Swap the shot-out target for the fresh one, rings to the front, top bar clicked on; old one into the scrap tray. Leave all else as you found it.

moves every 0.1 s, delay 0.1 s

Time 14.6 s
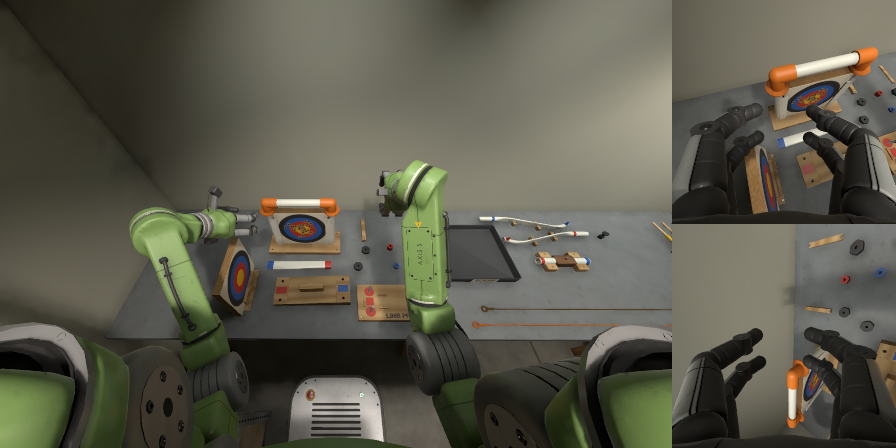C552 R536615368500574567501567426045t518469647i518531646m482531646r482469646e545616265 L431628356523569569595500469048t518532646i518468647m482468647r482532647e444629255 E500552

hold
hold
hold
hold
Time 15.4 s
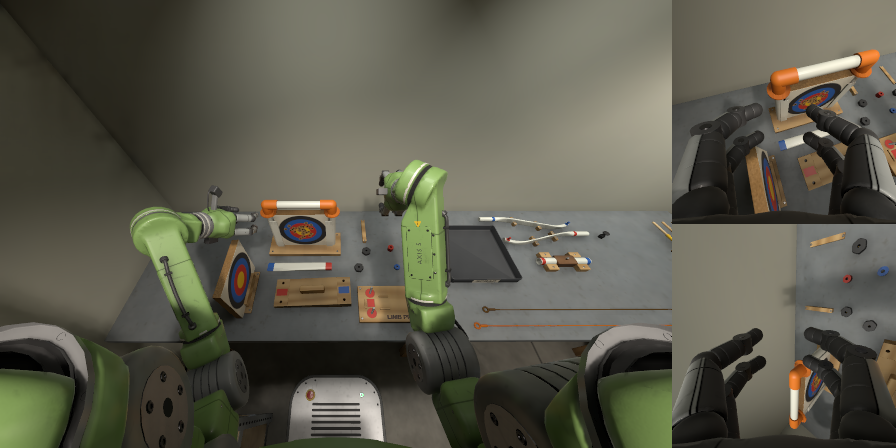C552 R536615369500574568500568426045t518469647i518531646m482531646r482469646e545616266 L431628357523569569595500469048t518532646i518468647m482468647r482532647e444629256 E500552

hold
R492502499
R480505502
R462510503
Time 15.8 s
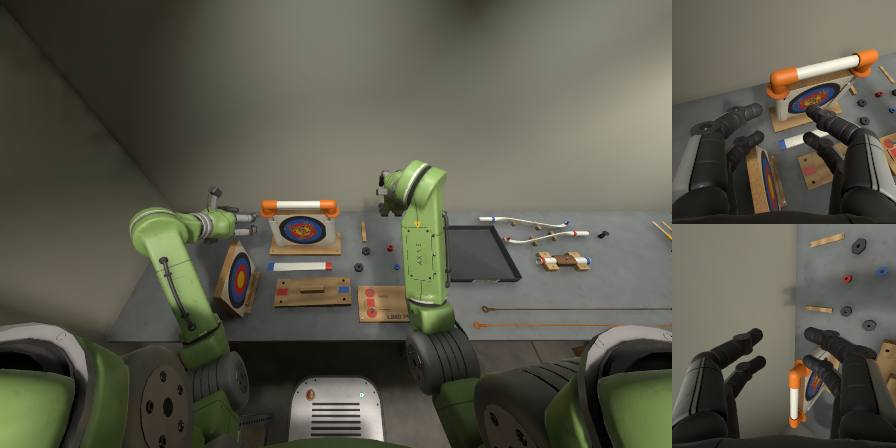C551 R535615369500573568500568427045t518469647i518531646m482531646r482469646e544617267 L431627357522568570595500469048t518532646i518468647m482468647r482532647e443629256 E500552

R448512504
R440514503
R438515503
R438516503501500500500
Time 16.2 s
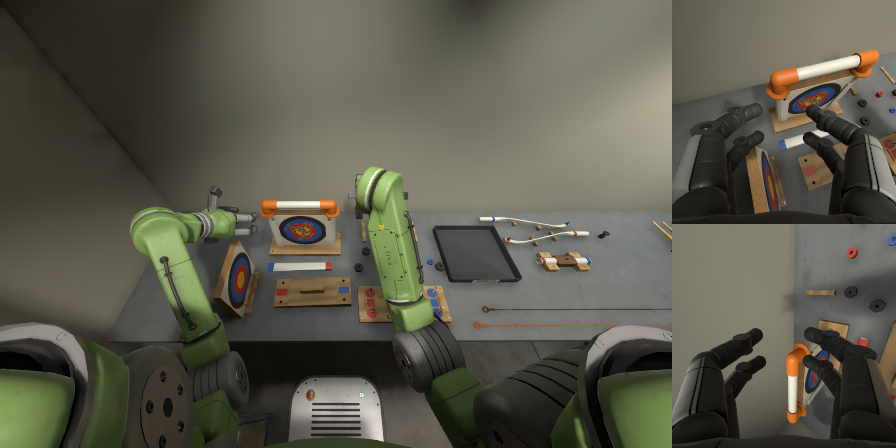C552 R519619371500574568500568426045t518469647i518531646m482531646r482469646e538617269 L431628357522568569595500469048t518532646i518468647m482468647r482532647e443629256 E500552

R438515504
R438515504
R439516505
R445518508
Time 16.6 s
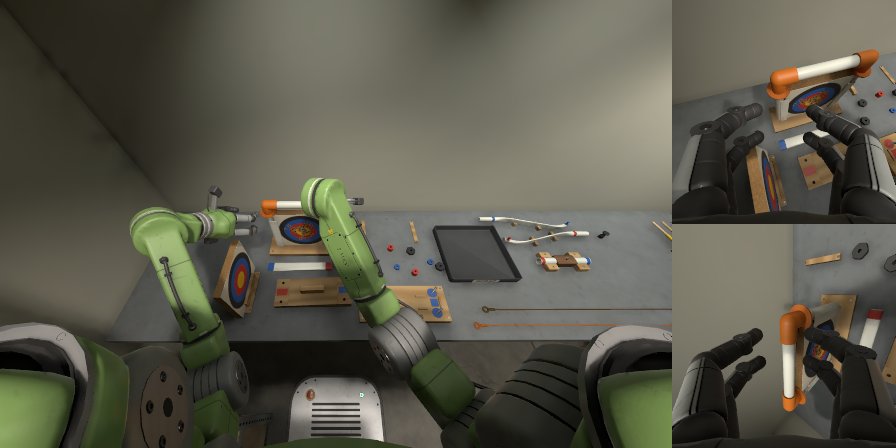C552 R493626373501573568500568427045t518469647i518531646m482531646r482469646e528617274 L431628357522568569595500469048t518532646i518468647m482468647r482532647e444629256 E500552

R453521512
R466523517
R478525521t500503500i500498500m500498500r500503500
R489522520t500505500i500496500m500496500r500505500
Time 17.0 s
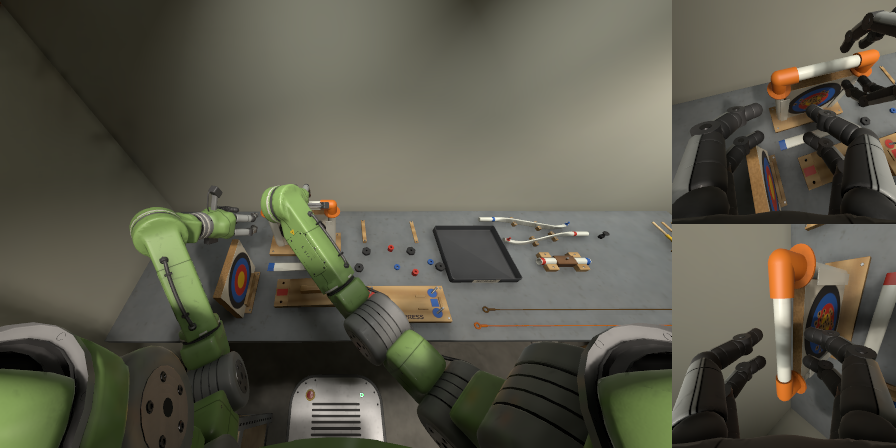C552 R470636378501573568500568427045t518469647i518531646m482531646r482469646e517615280 L431628357522568569595500469048t518532646i518468647m482468647r482532647e444629256 E500552

R497518517t500505500
R501511511t500505500i500496500m500496500r500505500
R502505506t500505500i500496500m500496500r500505500
R501501501t500505500i500496500m500496500r500505500
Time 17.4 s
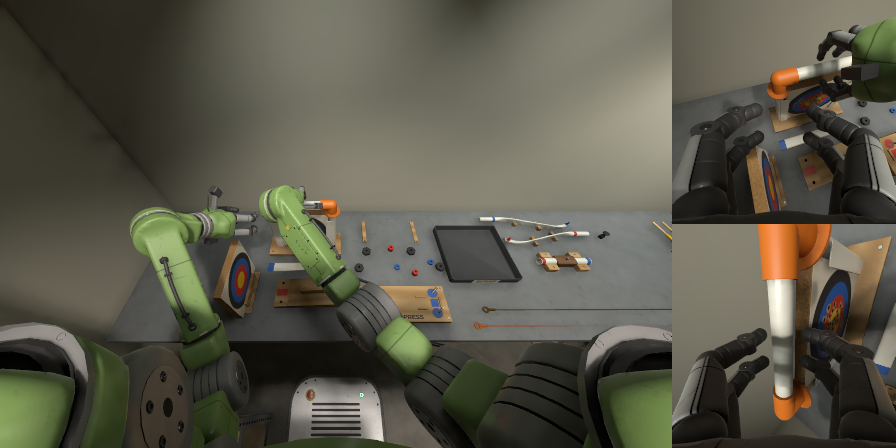C552 R467643385501573568500568427036t518474647i518527646m482527646r482474646e514615284 L431628356522568569595500469048t518532646i518468647m482468647r482532647e444629256 E500552

Rt500505500i500496500m500496500r500505500
Rt500505500i500496500m500496500r500505500
Rt500503500i500496500m500496500r500505500
R502500499t500500499i500496500m500496500r500502500
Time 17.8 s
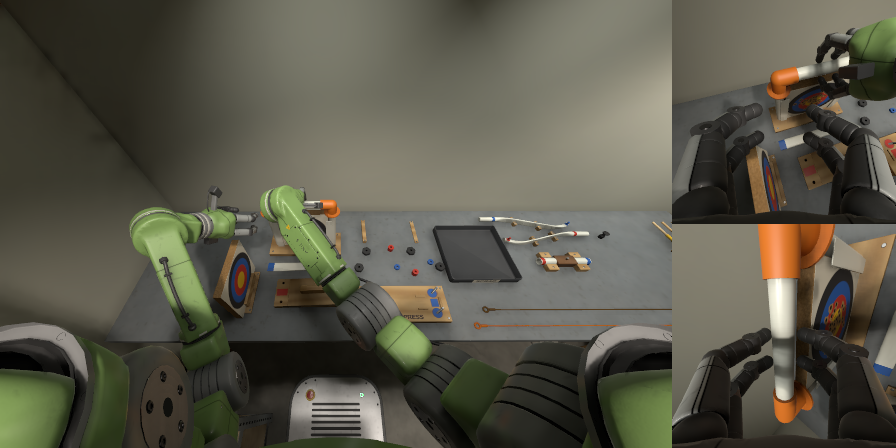C552 R466644386500573568500568427028t518479647i518523646m482523646r482479647e514615285 L431628356522568569595500469048t518532646i518468647m482468647r482532647e444629256 E500552

Ri500496500m500496500r500499499
Ri500499500m500499500
Rt500518494i500480492m500480492r500524490
Rt500533484i500461477m500461477r500544475
Rt500542474i500450461m500450461r500554459
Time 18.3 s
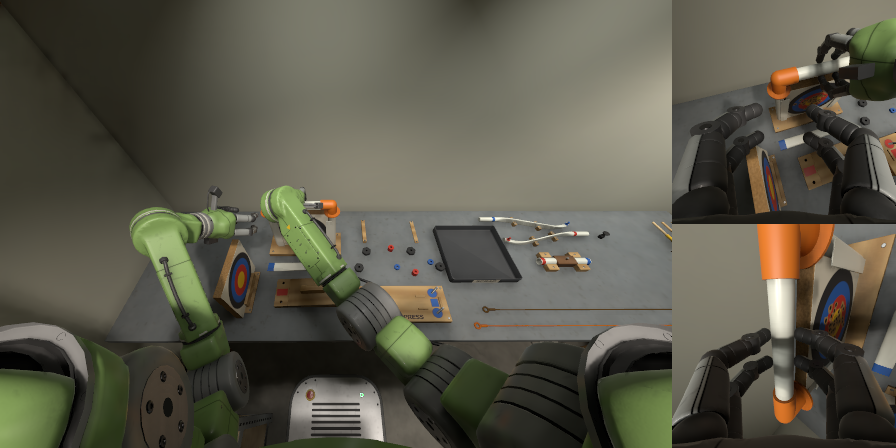C552 R467644386500573568500568427022t518480646i518518646m482518646r482480646e514615285 L431628356523568569595500469048t518532646i518468647m482468647r482532647e444629256 E500552

R501498498t500539474i500450461m500450461r500552460
R501494498r500550461
R501486498t500537475
R502476498i500449461
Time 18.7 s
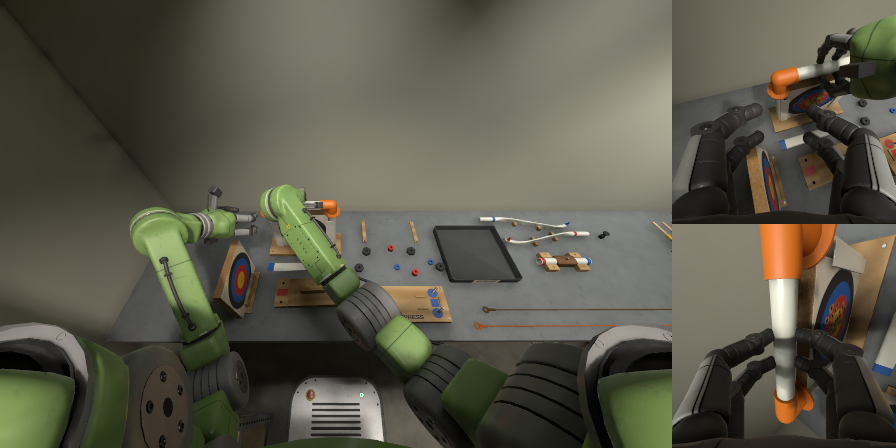C552 R467643385501574568500568426018t518484645i518518646m482518646r482484645e514614284 L431628356523568569595500469048t518532646i518468647m482468647r482532647e444629255 E500552

R501467497
R501473497
R501480499
R501488501
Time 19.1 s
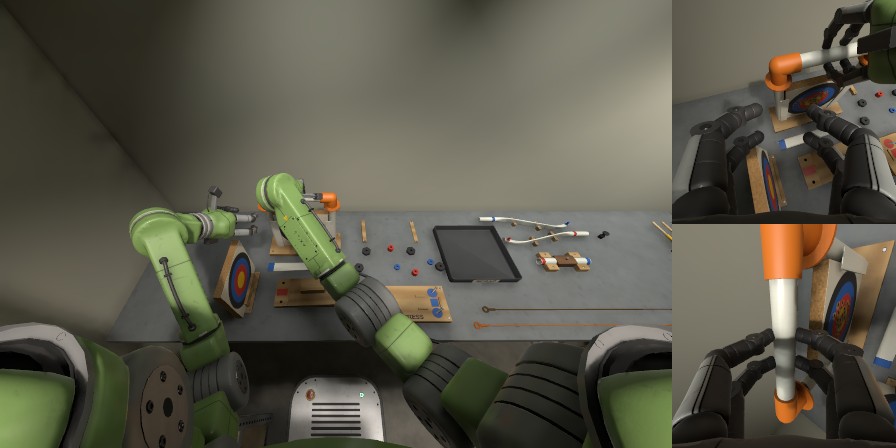C552 R466633385500573568500568427018t518484645i518518646m482518646r482484645e513611286 L431627356522568570595500469048t518532646i518468647m482468647r482532647e444629256 E500552

hold
R501498499
hold
hold
